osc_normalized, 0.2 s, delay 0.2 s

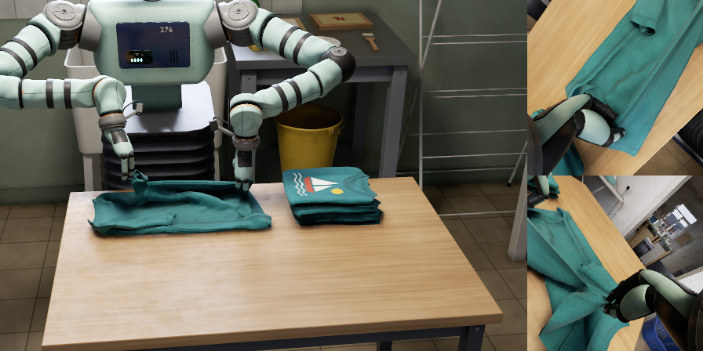R 426 -73 94, -1 0 -100, 96 27 -1, 0, tips 13 33 104, 18 45 105, 3 46 105. L 385 201 41, -58 1 -81, -81 0 58, 0, tips 13 -36 103, 18 -47 105, 3 -45 104. Base. Camera 2079 33 941, -88 12 -46, 12 99 2

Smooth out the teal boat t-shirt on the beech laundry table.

[-0.002, -0.007, 0.003, 0.000, 0.000, 0.000, 1.00, 0.000, 0.000, 0.000, 0.000, 0.000, 0.000, 0.000, 0.000, 0.000, 0.000, 0.000, 0.000, 0.000, 0.000, 0.000, 1.00, 0.000, 0.000, 0.000, 0.000, 0.000, 0.000, 0.000, 0.000, 0.000, 0.000, 0.000, 0.000]
